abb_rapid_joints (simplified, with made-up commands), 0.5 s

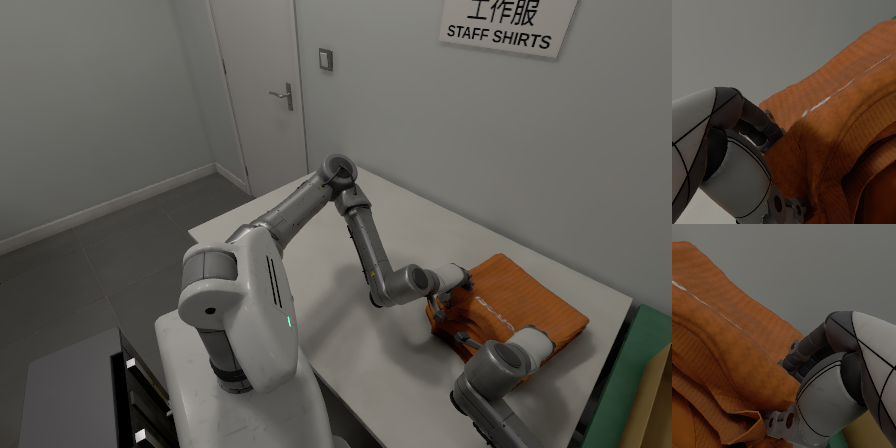R joints 53 52 -66 133 7 -90 87, 616 -140 81, 40 0 -92, 92 -1 40, 21, tips 15 30 134, 26 66 136, 7 67 135, -12 61 132. L joints 89 48 -106 130 16 -85 121, 620 61 75, 40 -1 -92, -92 0 -40, 42, tips 14 -21 134, 25 -79 136, 6 -80 135, -12 -75 132. Torso joints 592. Base. Camera 52 -257 792, 40 67 -63, 85 -53 -2
T_ROB_R: MoveAbsJ [53.0,52.0,-66.4,133.2,7.5,-90.4,87.0], v10, fine, tool0;
T_ROB_R: g_MoveTo 21.1;
T_ROB_R: Set_thumb [15.1,29.6,134.1];
T_ROB_R: Set_index [25.6,66.4,135.6];
T_ROB_R: Set_middle [6.7,67.4,135.4];
T_ROB_R: Set_ring [-11.5,61.0,131.5];
T_ROB_L: MoveAbsJ [89.3,47.8,-105.9,129.9,16.2,-85.1,120.7], v10, fine, tool0;
T_ROB_L: g_MoveTo 42.5;
T_ROB_L: Set_thumb [13.7,-20.8,133.7];
T_ROB_L: Set_index [24.6,-79.4,135.6];
T_ROB_L: Set_middle [6.3,-79.5,135.0];
T_ROB_L: Set_ring [-11.5,-74.6,131.6];
Set_torso [591.9];
Set_base [0.0,0.0,0.0];

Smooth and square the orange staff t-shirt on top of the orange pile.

T_ROB_R: MoveAbsJ [52.9,52.4,-66.1,133.3,7.9,-89.7,86.7], v10, fine, tool0;
T_ROB_R: g_MoveTo 22.5;
T_ROB_R: Set_thumb [14.6,27.1,134.1];
T_ROB_R: Set_index [25.1,70.9,135.6];
T_ROB_R: Set_middle [6.7,72.4,135.4];
T_ROB_R: Set_ring [-11.5,67.5,132.0];
T_ROB_L: MoveAbsJ [89.5,47.8,-105.8,130.1,16.8,-85.1,120.4], v10, fine, tool0;
T_ROB_L: g_MoveTo 43.5;
T_ROB_L: Set_thumb [12.9,-19.9,133.8];
T_ROB_L: Set_index [24.6,-81.0,135.1];
T_ROB_L: Set_middle [6.3,-81.4,135.0];
T_ROB_L: Set_ring [-11.5,-78.1,131.6];
